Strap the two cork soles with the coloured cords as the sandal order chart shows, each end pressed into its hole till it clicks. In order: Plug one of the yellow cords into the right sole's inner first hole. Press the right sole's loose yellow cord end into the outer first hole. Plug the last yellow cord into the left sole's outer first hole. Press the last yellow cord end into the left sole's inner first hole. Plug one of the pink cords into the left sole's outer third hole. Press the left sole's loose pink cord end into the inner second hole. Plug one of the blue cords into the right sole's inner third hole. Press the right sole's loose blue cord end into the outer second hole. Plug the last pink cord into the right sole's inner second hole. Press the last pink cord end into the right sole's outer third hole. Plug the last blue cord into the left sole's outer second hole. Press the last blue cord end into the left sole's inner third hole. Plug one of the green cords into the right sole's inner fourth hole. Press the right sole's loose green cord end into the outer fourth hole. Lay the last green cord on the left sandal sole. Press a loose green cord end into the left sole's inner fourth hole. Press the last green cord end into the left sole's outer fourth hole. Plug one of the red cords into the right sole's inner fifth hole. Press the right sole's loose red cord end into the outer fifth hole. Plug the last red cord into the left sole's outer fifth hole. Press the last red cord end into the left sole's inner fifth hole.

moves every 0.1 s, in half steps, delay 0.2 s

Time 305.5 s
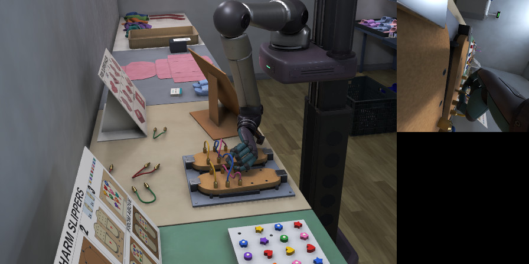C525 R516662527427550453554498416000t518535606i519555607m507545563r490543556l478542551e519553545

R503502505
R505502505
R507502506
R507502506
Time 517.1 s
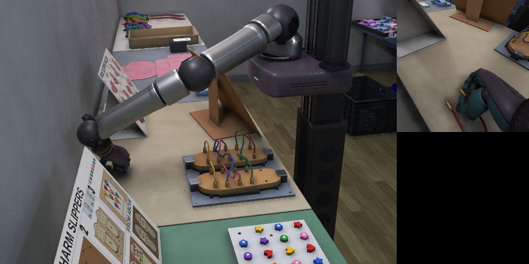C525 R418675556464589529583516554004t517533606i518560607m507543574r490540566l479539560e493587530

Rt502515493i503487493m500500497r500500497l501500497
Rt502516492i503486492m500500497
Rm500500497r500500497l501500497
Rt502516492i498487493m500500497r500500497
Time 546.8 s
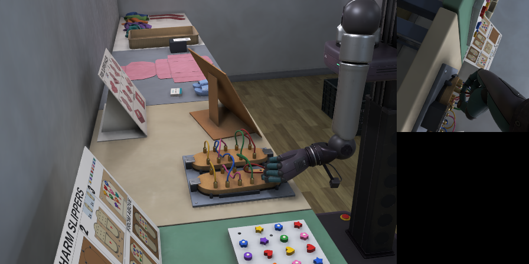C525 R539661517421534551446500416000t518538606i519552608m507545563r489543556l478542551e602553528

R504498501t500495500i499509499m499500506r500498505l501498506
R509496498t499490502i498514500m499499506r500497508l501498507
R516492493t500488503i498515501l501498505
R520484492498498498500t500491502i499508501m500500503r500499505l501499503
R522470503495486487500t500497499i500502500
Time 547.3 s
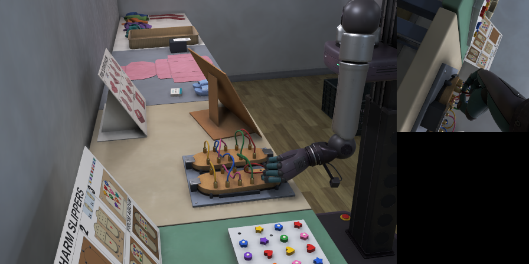C525 R539661516421534551446500416002t517535606i518559607m506545568r490541561l478540556e602553528

R523458517491474474500t500500499i500499500m500499505l500500501
R523456527487464464500t500501499m500499504r500500501
R521464533486462460500
R521474533488464461500
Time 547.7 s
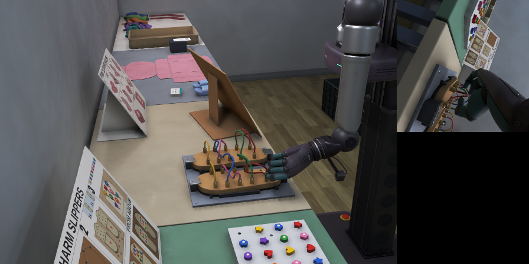C525 R543656516420543543454502411013t517527607i517567608m506544573r490540565l479539559e602541531

R520480531488466461500
R518484529490468463500
R519486527489468465500
R517486526489470467500
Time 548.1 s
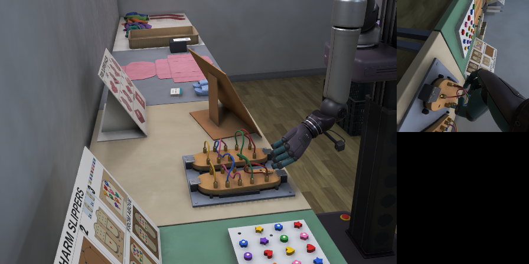C525 R546652520425563522474504403013t517527607i517567608m506543574r490540566l478539560e594527540

R517486526488472469500
R512488519493480478500
hold
hold
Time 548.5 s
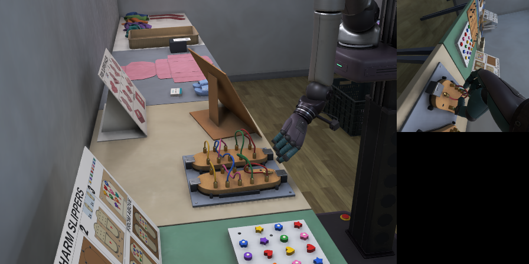C525 R550651524436577506492501400013t517527607i517567608m506543574r490540566l478539560e583520551

hold
hold
hold
R497508503497492487500
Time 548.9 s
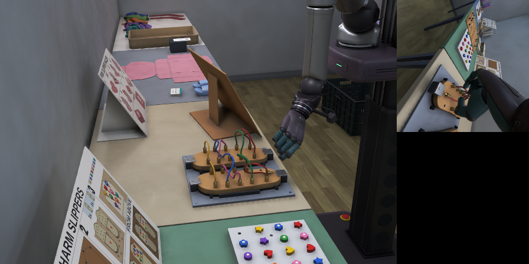C525 R550650524438579504495501400013t517527607i517567608m506543574r490540566l478539560e582520553

R495516503495486476500
R493524505495480466500
R495526505496478464500
R495524505496478464500
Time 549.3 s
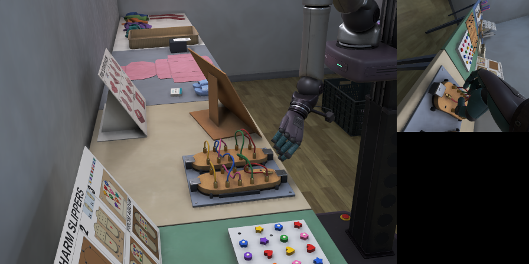C525 R550652524445583500499499400013t517527607i517567608m506543574r490540566l478539560e576520559

R495524505494476464500
R495524505494476462500
R492526507494478462500
R487524505495480466500
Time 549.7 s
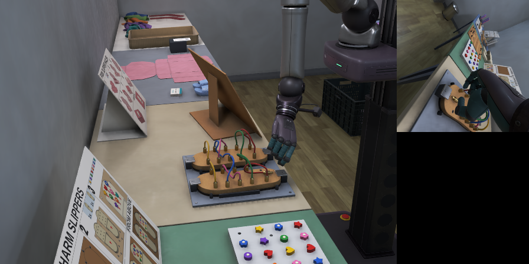C525 R550657524461592492510496401013t517527607i517567608m506543574r490540566l478539560e566522570

R479524504496484471500e441564602
R473524500498486473500e465554546
R471526500499488475500e487538493
R473526500499490477500e498530463
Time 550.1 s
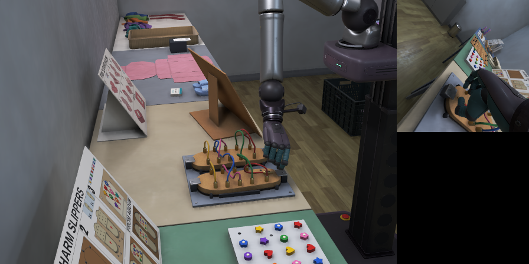C525 R548662524484598486522490403013t517527607i517567608m506543574r490540566l478539560e551534593

R479522502500492484500
R485516503
R491508502
hold
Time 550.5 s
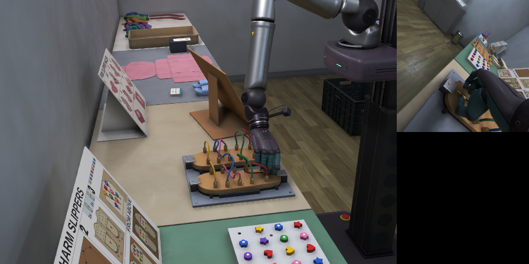C525 R544666524495599485525486404013t517527607i517567608m506543574r490540566l478539560e551537588

hold
hold
R498504502
R498506502t500504500i501495500
R498506502
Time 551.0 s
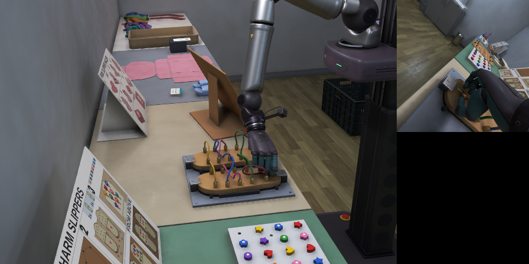C525 R543667524497599485526486405013t517527607i517567608m506543574r490540566l478539560e551538587

Rt500504500i501495500
Ri500495500
R500504502t500502500i500495500
Rt500502500i500494500
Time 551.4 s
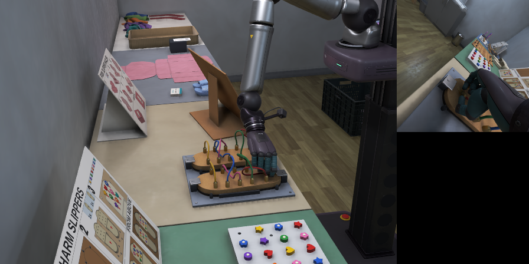C525 R542667524497599484526486405007t517531607i518562608m506544575r490540566l478539560e551539587

Rt500503500i501494500
Rt500502500i500499499
Rt501506497i502493496m500500498r500500499l501500499
Rt502512493i503487492m500500497r500500497l501500497
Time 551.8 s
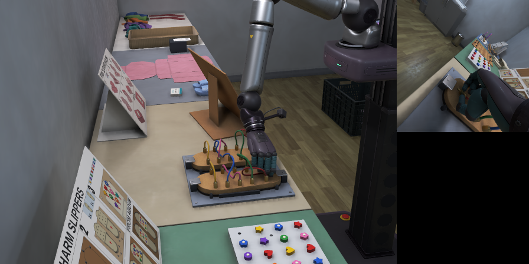C525 R542667524497599484526486405002t517533607i518557609m506544575r490540566l478539560e551539587

Rt502517490i503483489
Rm500500497r500500497
Rm500500497r500500497l501500497
Ri503484490
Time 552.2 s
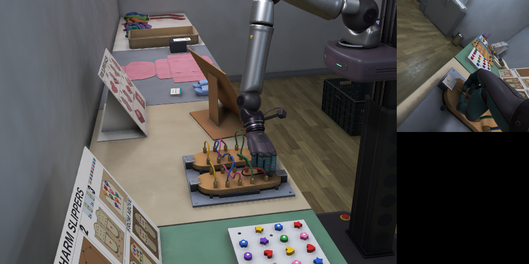C525 R542667523497599484526485405000t518535606i519555608m506544573r490540564l479539557e551539587

Rt502516491m501500497r500500497
Rm501500497r500501497l500500498
hold
R501500504t502517491i503483489m500500497r500501498l500501498
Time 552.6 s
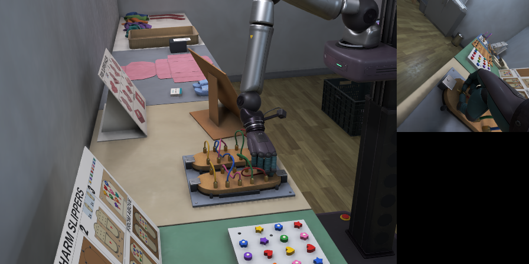C525 R542667523497599484526485405000t517535606i519555608m506545570r490540560l479539554e551539587

R501494504502502502500
R505484505500504510500m500500497r500501498
R511474505499508524500e495480550
R521468507499508533500t503517490i503483488m500500497r500501499l500501499e497474553
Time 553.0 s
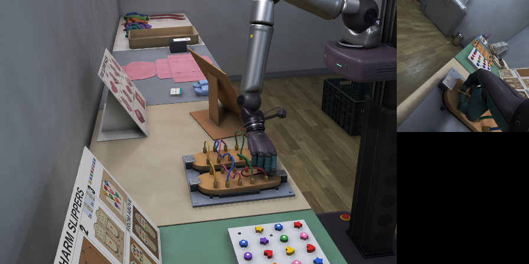C525 R542667524496599484526486405000t517535606i519555609m506546568r490541558l479540552e551538588

R531468509501508535500e511462515
R537472510503506533500e532450456
R539474511502506535500m500500498r499501499l500501499e554442405
R542472513501508541500e569444380
